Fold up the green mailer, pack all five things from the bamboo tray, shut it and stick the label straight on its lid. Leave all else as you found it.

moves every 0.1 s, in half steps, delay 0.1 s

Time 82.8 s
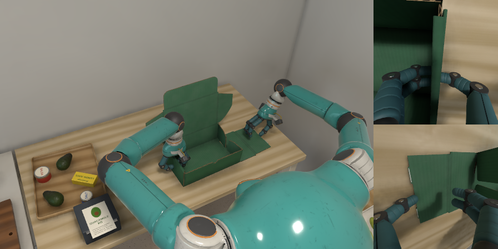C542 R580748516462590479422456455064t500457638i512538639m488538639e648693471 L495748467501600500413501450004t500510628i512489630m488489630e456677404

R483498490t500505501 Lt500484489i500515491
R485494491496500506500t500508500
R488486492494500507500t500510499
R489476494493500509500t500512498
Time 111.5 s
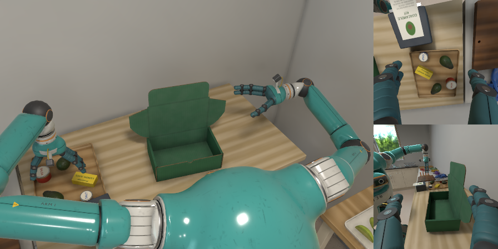C542 R559687495405509472472500596126t500424646i512574647m488574647e645701446 L406704423500600500404500472126t500575646i512426647m488426647e400646349

Rt500512500i500488500m500488500 L490512528500510500500t500488500i500512500m500512500
Rm500489500 L482522549500518500500t500489499m500511499
Rt500509499i500490499m500490499 L475530569500524500500t500491499i500510499m500510499
Rt500507499i500490499m500489499 L469534581500528500500t500493500i500510500m500511500
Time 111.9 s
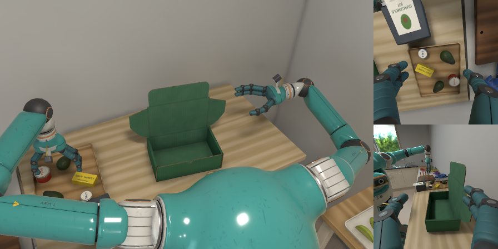C542 R559687495405509472472500596106t500437646i512561647m488560647e645701446 L403708433500600500401500483105t500562645i512439647m488440646e397657359

Rt500506500i500489500m500489500 L470536587500530500500t500494500i500510499m500512500
Rt500506500i500488500m500488500 L469538590501532502500t500495500i500511500m500513500
Rt500507500i500488500m500487500 L467538590501532502500t500494500i500511500m500512500
Rt500508500i500488500m500488500 L468538588501532502500t500493500i500505500m500505500
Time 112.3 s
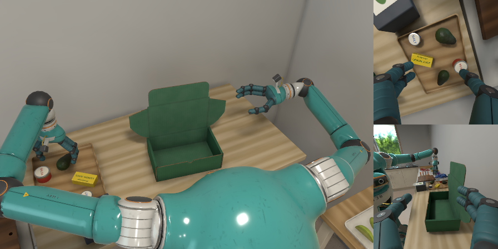C542 R559687495405509472472500596084t500445646i512546647m488546647e645701446 L396716452501600500400501506084t500555646i512452647m488454646e398670379

Rt500508500i500488500m500488500 L469536585501530502500t500492500i500505500m500504500
Rt500509500i500488500m500488500 L471532578501528502500t500491500i500504500
Rt500509500i500488500m500488500 L476526565501522502500t500501500i500502500m500503500
Rt500509500i500488500m500488500 L482518545503516501500t500491499i500511499m500511499
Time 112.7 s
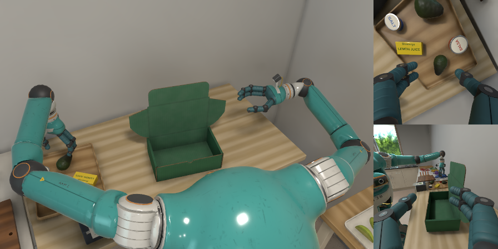C542 R559687495405509472472500596062t500454646i512534647m488533647e645701446 L390723467501600499403501524072t500546646i512457647m488458646e403675393

Rt500511500i500495500m500495500 L490508522t500497500i500502500m500501500
Rt500512500i500495500m500495500 Lt500496500
Rt500512500i500496500
Rt500502500i500497500 Li500498500
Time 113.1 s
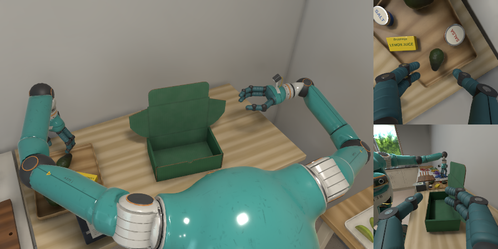C542 R559687495405509472472500596041t500467646i512526647m488525647e645701446 L389724471500600500404500529065t500543646i512460647m488460646e406675400

Rt500511496i500489497m500490497
Rt500505500i500499500m500499500 L500502500t500498500i500501500m500501500
Rt500510497i500494498m500494498 L499518498500502500500t500496500i500503500m500503500
Rt500499501i500504501m500504501 L496538495500504500500t500498500i500501500m500501500
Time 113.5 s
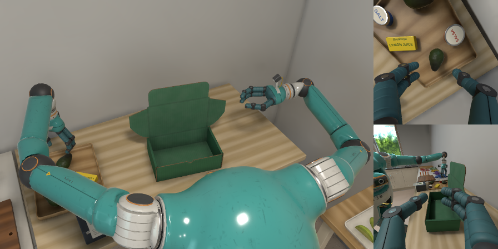C542 R559687495405509472472500596026t500476644i512519646m488519646e645701446 L389725471500600500404500529065t500542646i512460647m488460646e406675399

Rt500499501 L495560493498506501500
L495572493501506502500
Rm500502501 L497572497501504502500
L497564499
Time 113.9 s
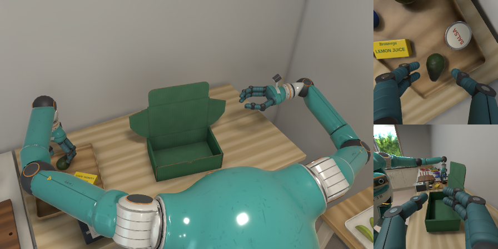C542 R559687495405509472472500596029t500476645i512522646m488522646e645701446 L388738470500600500406500533062t500540646i512461647m488461646e406681398

L500550500500502500500
L499536498
L500518500
L500508500
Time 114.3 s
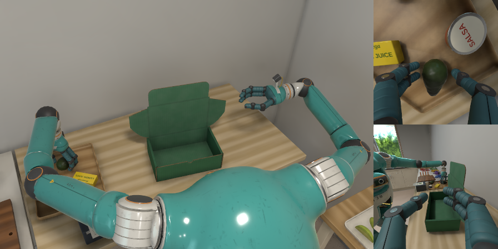C542 R559687495405509472472500596030t500476645i512522646m488523647e645701446 L387747470499600500406500534062t500540646i512461647m488461646e407686398

hold
Lt500497500i500503500m500503500
Lt500495500i500505500m500505500
Lt500495500i500505500m500505500
Lt500495500i500505500m500505500
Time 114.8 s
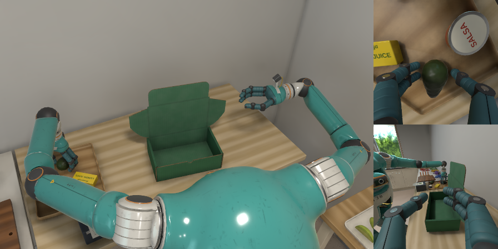C542 R559687495405509472472500596029t500476645i512522646m488523647e645701446 L387748470499600500406499534056t500537646i512464647m488464647e408686398

Lt500495500i500505500m500505500
Lt500495500i500505500m500505500
Lt500495500i500505500m500505500
Lt500495500i500505500m500505500
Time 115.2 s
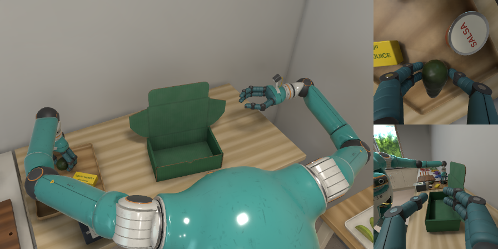C542 R559687495405509472472500596029t500476645i512522646m488523647e645701446 L387748470499600500406499534046t500532646i512468647m488469647e407686398

Lt500499500i500505500m500501500
Lt500497499i500502499m500502499
Lt500493498i500504499m500504499
Lt500489497i500506498m500507498
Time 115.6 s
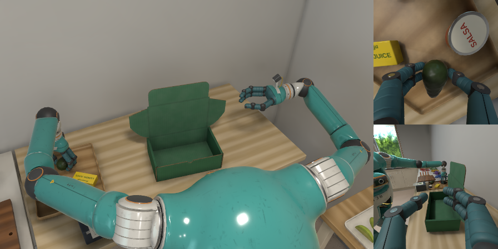C542 R559687495405509472472500596029t500476645i512522646m488523647e645701446 L387748470499600500406499534043t500530646i512471647m488470646e407686398

Lt500490498
Li500507499m500507499
Li500507499
Lm500507499
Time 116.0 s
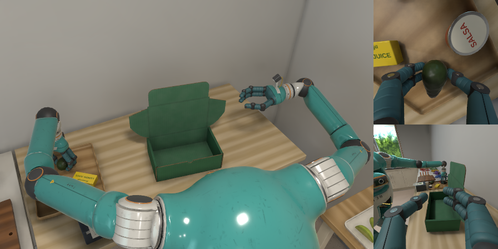C542 R559687495405509472472500596029t500476645i512522646m488523647e645701446 L387748470499600500406499534040t500528645i512471646m488471646e407686398

hold
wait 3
L502498499e497492499
hold
hold
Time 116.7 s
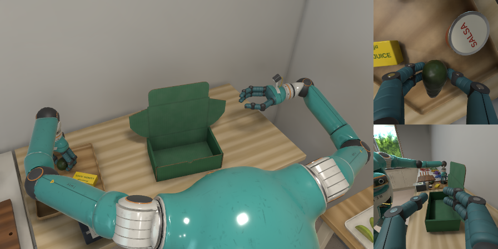C542 R559687495405509472472500596029t500476645i512522646m488523647e645701446 L388748470499600500406500534040t500528645i512472647m488471646e407685398

hold
L500472500
L502444499
L509416501
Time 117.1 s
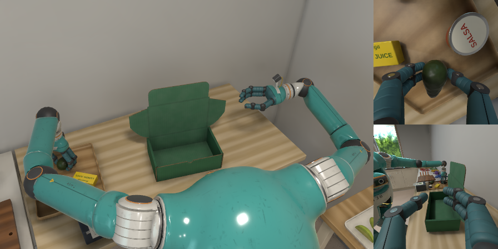C542 R559687495405509472472500596029t500476645i512522646m488523647e645701446 L388746470500600500406500534040t500528645i512472647m488471646e407684398

L522408499
L548410499500496500500
L572428495500494500500
L591454493499492498500
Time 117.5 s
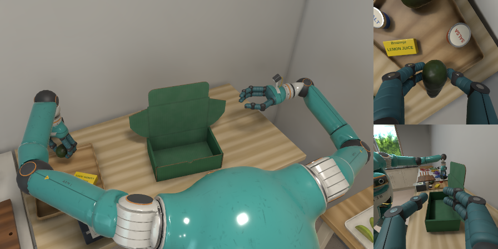C542 R559687495405509472472500596029t500476645i512522646m488523647e645701446 L393728470499600500406499533040t500528645i512472647m488471646e405677396

L604478494499492498500
L609492494499490498500e502504506
L609498494499490498500e506504513
L611498494499490498500
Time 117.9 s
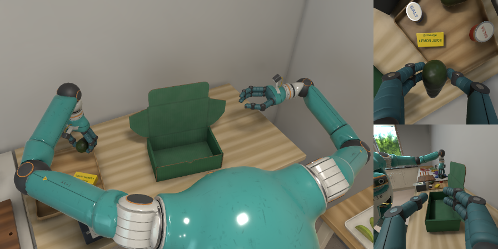C542 R559687495405509472472500596029t500476645i512522646m488523647e645701446 L414721468499600500404499527040t500528645i512472647m488471646e404677395

L611500496500492500500
L608498499500492500500e519496533
L610500503499490498500e525492542
L610498512499490498500e533496551
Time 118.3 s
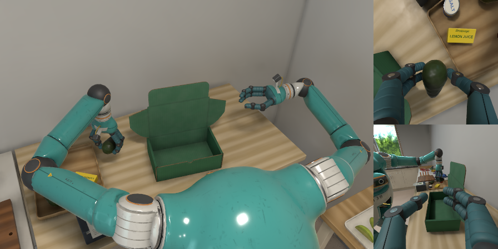C542 R559687495405509472472500596029t500476645i512522646m488523647e645701446 L438721467499600500402499521040t500528645i512472647m488471646e407678401

L608502519499492498500e541490559
L606500528499492498500e549488564
L605498535500490500500
L603500541500490500500
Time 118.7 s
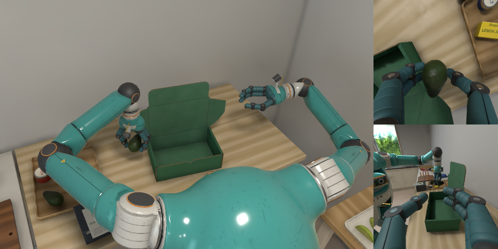C542 R559687495405509472472500596029t500476645i512522646m488523647e645701446 L461721471500600500401500514040t500528645i512472647m488471646e416676413

L603500541502492499500
L601500542502492499500
L601500542500492500500
L600508540499494498500
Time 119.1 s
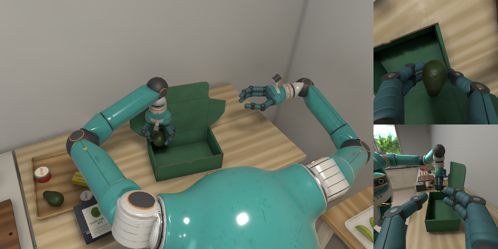C542 R559687495405509472472500596029t500476645i512522646m488523647e645701446 L485721481499600500400499506040t500528645i512472647m488471646e437676430

L594522536
L566554526
L538584516
L513596505
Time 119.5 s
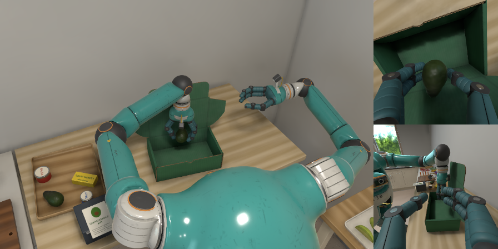C542 R559687495405509472472500596029t500476645i512522646m488523647e645701446 L502727487500600499400500505040t500528645i512472647m488471646e449679436

L503586501
L500566500503500501500e499528494
L500546500t500494498i500505499m500505499e501516497
L500522500t500498500i500502500m500502500
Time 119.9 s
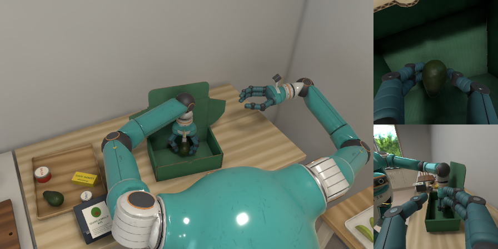C542 R559687495405509472472500596029t500476645i512522646m488523647e645701446 L503745488500600500400500504040t500528645i512472647m488471646e452688435

Lt500501500i500499500m500499500
Lt500502500i500498500m500498500
L500500500t500503500i500496500m500497500
Lt500503500m500497500
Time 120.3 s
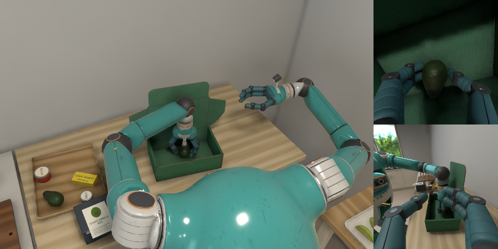C542 R559687495405509472472500596029t500476645i512522646m488523647e645701446 L504748488500600500400500504044t500531646i512470647m488470647e452689435

hold
Lt500502500m500499500
hold
hold
L500472500
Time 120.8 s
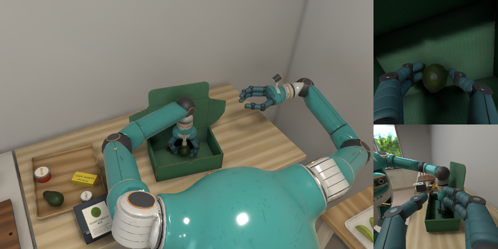C542 R559687495405509472472500596029t500476645i512522646m488523647e645701446 L504748488500600500400500504050t500534646i512467647m488467647e452689435

L497442499
L495414498
L486406493
L457420477
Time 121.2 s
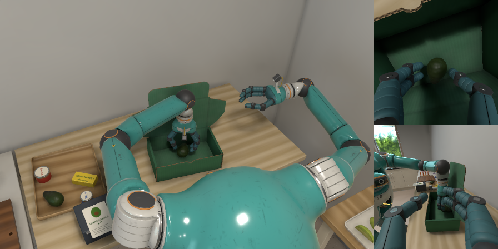C542 R559687495405509472472500596029t500476645i512522646m488523647e645701446 L503737488500600501400500504050t500534646i512467647m488467647e450684435

L427448462497498499500t500504500i500496500m500496500
L406476453497492499500t500508500i500491500m500492500
L400492450500484500500i500492500m500492500e409498446
L399500448500474500500e410498439
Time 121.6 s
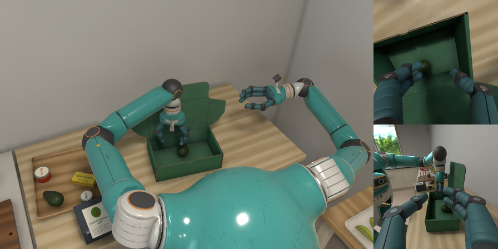C542 R559687495405509472472500596029t500476645i512522646m488523647e645701446 L490725481500600500400500502057t500538646i512464647m488464647e437679430

L401500447500468500500
L399500448498464501500
L400500450498464501500
L400500450497466499500
